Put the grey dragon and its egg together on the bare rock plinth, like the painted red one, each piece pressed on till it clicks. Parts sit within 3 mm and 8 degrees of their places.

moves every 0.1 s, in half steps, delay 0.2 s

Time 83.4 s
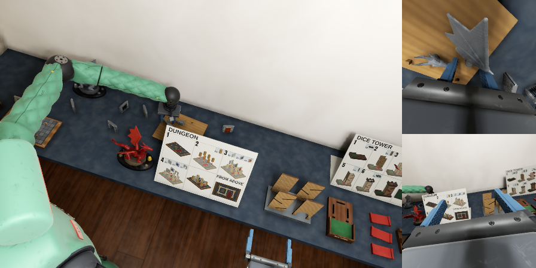C554 R591744333524507597597496476110e523820199 L502844513496600504400496508050e384750499

hold
hold
hold
L496496501500500500460
L496496501500500500460
L497498499500500500460
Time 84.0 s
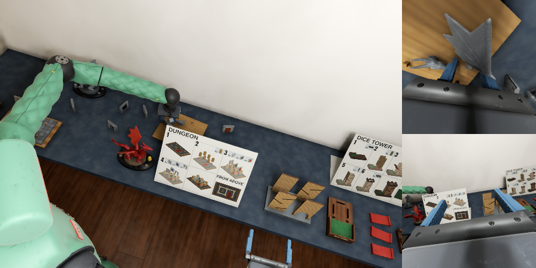C554 R591744333524507597597496476110e523820199 L503845513496600504400496508050e385750499

L497498499500500500476
hold
hold
hold
hold
hold
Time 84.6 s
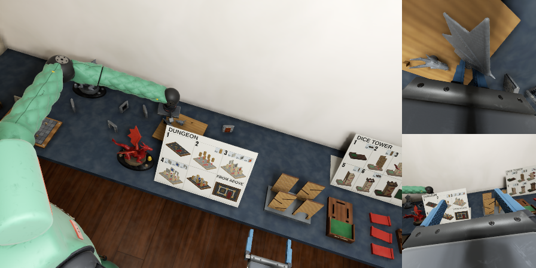C554 R591744333524507597597496476110e523820199 L502845513496600504400496508018e385750499

hold
L497496499496500498500
L497494499493500497500
L497488499
L497484499
L497482499
L497482499
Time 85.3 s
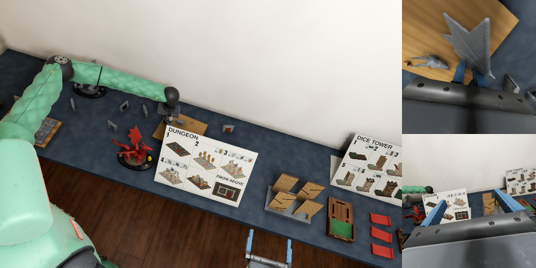C554 R591744333524507597597496476110e523820199 L502844513497600501400497508018e384750499

hold
hold
hold
hold
hold
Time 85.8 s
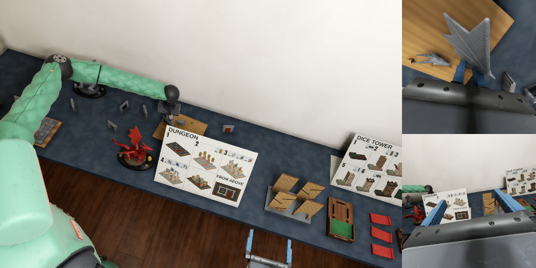C554 R591744333524507597597496476110e523820199 L502842513497600501400497508018e383749499

L494478502
L486458504499498498500
L463440513
L437434525498496501500
L420438532498494501500
L409446537500494500500
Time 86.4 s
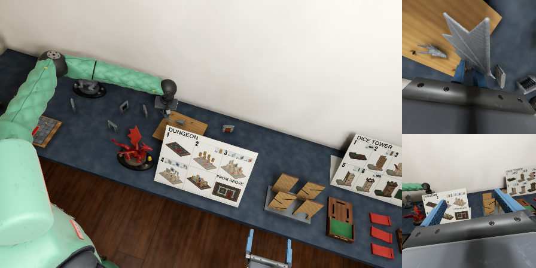C554 R591744333524507597597496476110e523820199 L497832516498600501400498507018e378745500

L406456539500496500500e423476496
L400460540498496501500
L400464540498496501500
L402470537500496500500
L398472542500494500500
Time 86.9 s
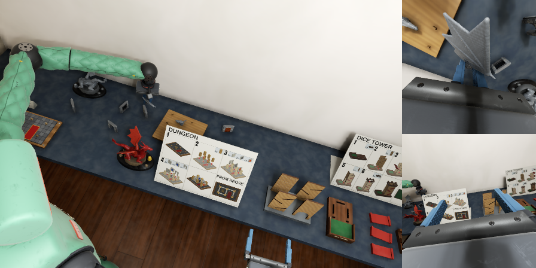C554 R591744333524507597597496476110e524820199 L470819527498600500400498502018e350738498

L395474541e425488481
L398478539500496500500e435488481
L398480542500496500500
L400484540500496500500
L398484542500496500500
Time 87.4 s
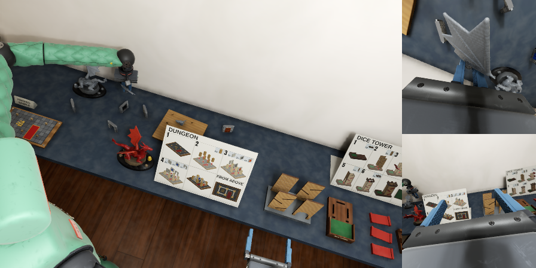C554 R591744333524507597597496476110e523820199 L445814537498600500400498498018e331735493

L397490540500496500500
L398492539500496500500
L395496541500494500500
L398502539500494500500
L400508538500496500500
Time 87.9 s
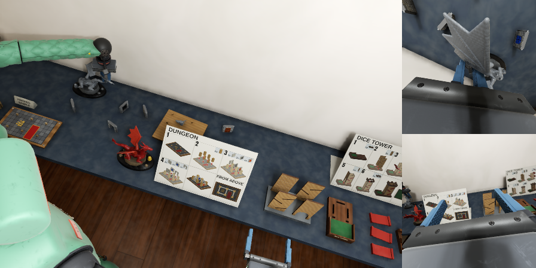C554 R591744333524507597597496476110e523820199 L414811550499600499400499493018e309735483

L402516537500496500500
L410532534500494500500e477500487
L423548529500494500500
L455548518
L483538504501498502500
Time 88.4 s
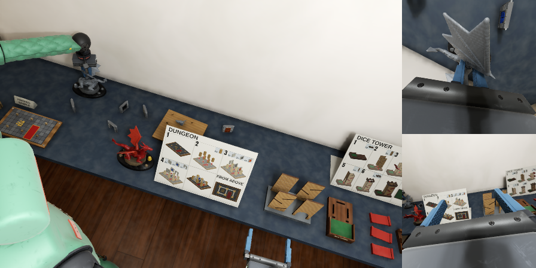C554 R591744333524507597597495476110e523820199 L389819560499600498401499488018e299735477

L498520497
hold
hold
hold
L499496498
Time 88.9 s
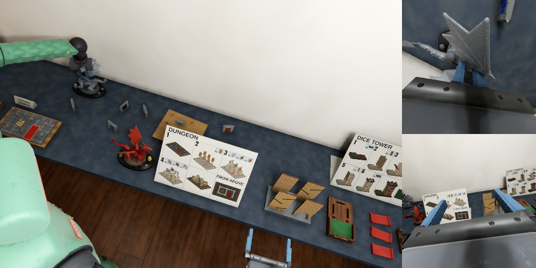C554 R591744333524507597597496476110e523820199 L386825561498600499401498487018e299736477

hold
hold
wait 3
L502494496
L504494495
hold
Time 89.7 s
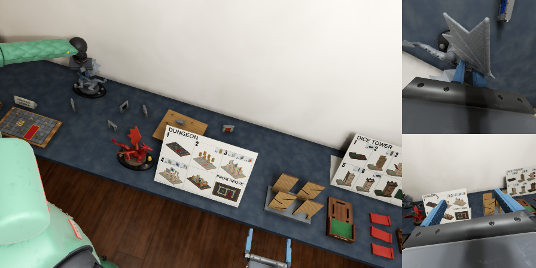C554 R591744333524507597597496476110e523820199 L386825561498600499401498488018e299736477

hold
hold
L501500497
L502506499498502501500
L502510499
L499510498
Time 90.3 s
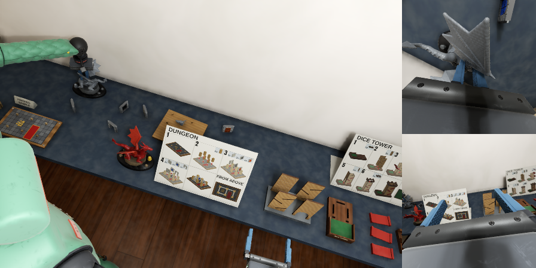C554 R591744333524507597597496476110e523820199 L387825561498600499401498488018e299736477

L498508497
L498506497
L501504497
L501504497500500500500
hold
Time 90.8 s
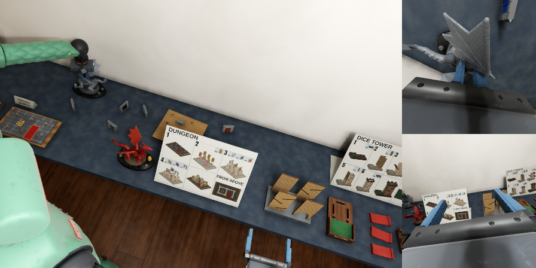C554 R591744333524507597597495476110e523820199 L387828561498600498401498488018e300737478

hold
hold
L499502496
L501510497
L501518497
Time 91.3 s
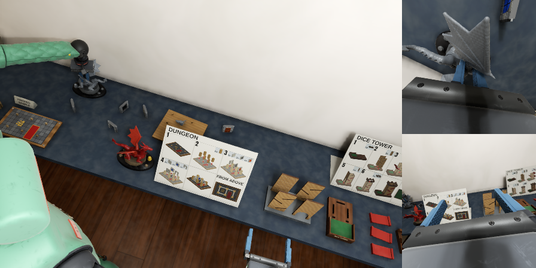C554 R591744333524507597597495476110e523820199 L387829561498600498401498488018e300737478

L501524497
L501526497
L499522496
L499510496
L499496496
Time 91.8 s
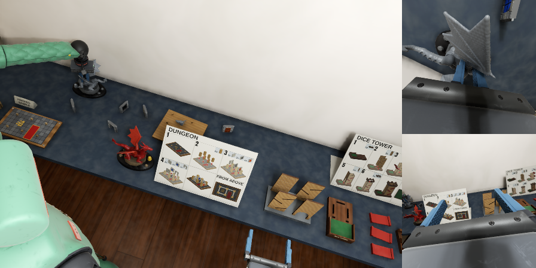C554 R591744333524507597597496476110e523820199 L387830561498600499401498488018e301737479

L501488494
L501484494
L501482494
hold
hold
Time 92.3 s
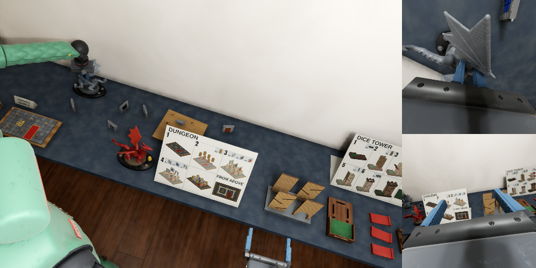C554 R591744334524507597597495476110e523820199 L387830561498600498401497488018e300737478

hold
hold
hold
L502496499
L502502499502500499516
hold
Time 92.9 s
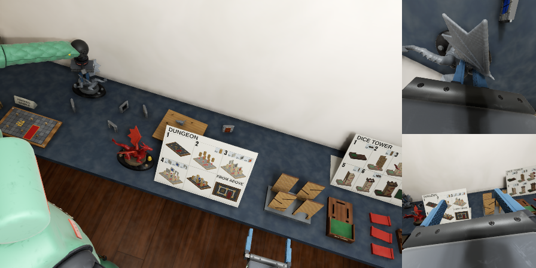C554 R591744333524507597597495476110e523820199 L387829561498600498401497488018e300737478

hold
hold
L498500497
hold
hold
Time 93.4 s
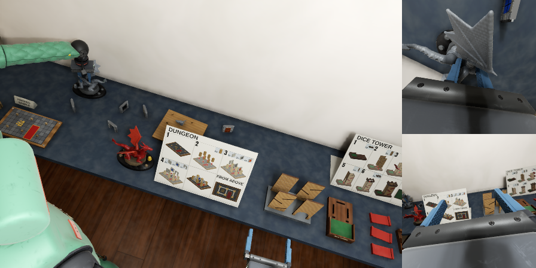C554 R591744333524507597597496476110e523820199 L387830561498600498401498488034e301737478

hold
hold
L502480499
L502460499
L497434499497496499500
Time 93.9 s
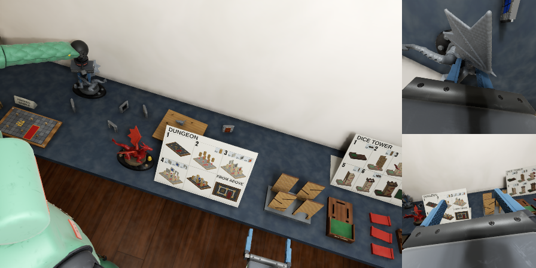C554 R591744333524507597597496476110e523820199 L387830561498600498401498488034e300737478

L494414499493490500518
L508402494489484498500e508482509
L526400485486480497500e519482514
L552410473485478496500e527486518
L572430460483478497500
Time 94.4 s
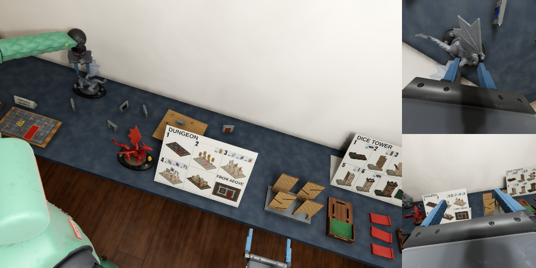C554 R591744333524507597597495476110e523820199 L387812561499600494402498482052e299734477

L586448452485480496500
L591464449487482494500
L596472446487482494500
L598478445487482494500e548496528
L598486445488482493500e547498527
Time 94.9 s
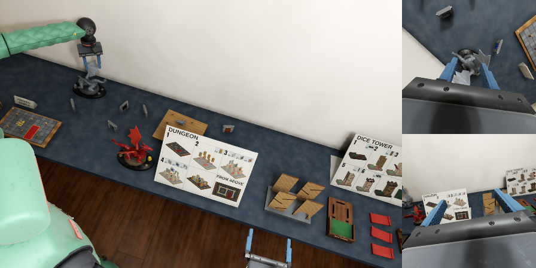C554 R591744333524507597597496476110e523820199 L409795550507598480408498461052e308732483

L598490445488482493500e545502525
L596496446488482493500e550506524
L600498445489482491500e551502526
L596502446489484491500
L594506447490484492500
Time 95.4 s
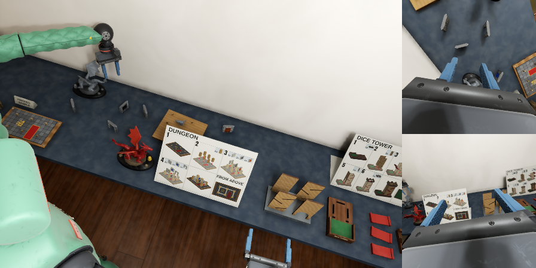C554 R591744333524507597597496476110e523820199 L436793535516594471416498446052e319732488

L594510447492484491500
L594512447492484491500
L595514448492482491500e559510521
L594518450492482491500e558508519
L594520447491484489500e560514518
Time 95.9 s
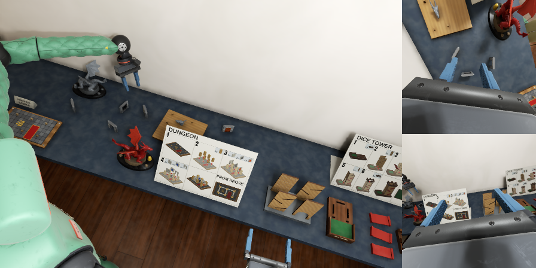C554 R591744333524507597597496476110e523820199 L462796521528590466425498434052e331734493

L591524449492484488500
L592526451492482488500
L589528453493482490500
L589532453493484490500e563526511
L589538453494484487500e564526510
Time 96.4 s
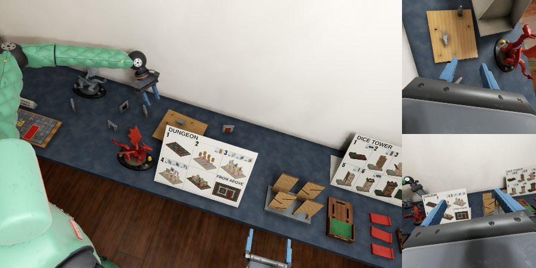C554 R591744333524507597597496476110e523820199 L486802509540584464435499424052e343738496

L584542456494482487500
L584548453494482487500
L580550458495482489500
L575556462495482489500
L566562466496482486500e557542498
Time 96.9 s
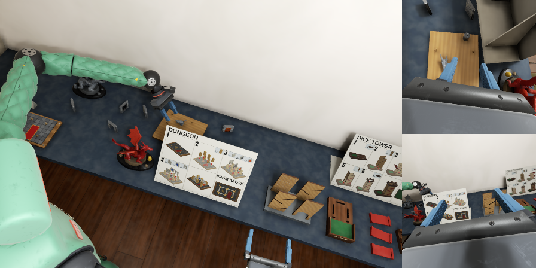C554 R591744333524507597597496476110e523820199 L511813496554578467448499415052e358745499

L558566468496482486500e551538497
L543552478498486489500e545534496
L527536487
L509518496501496497500
L500504500
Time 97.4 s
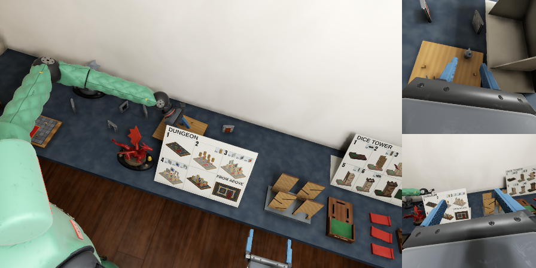C554 R592744333524507597597496476110e523820199 L530831487566570472462500408052e372755498

hold
hold
hold
hold
hold
L496498501
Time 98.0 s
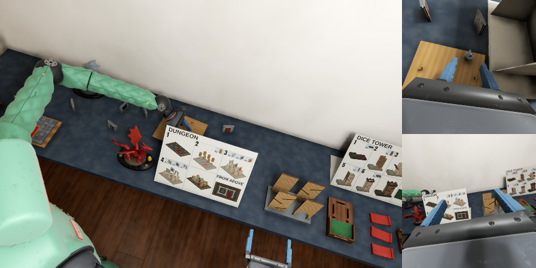C554 R591744333524507597597496476110e523820199 L530832487567569473463500407052e373756498

L494498502
hold
hold
hold
L511510495
L526524488500498500500
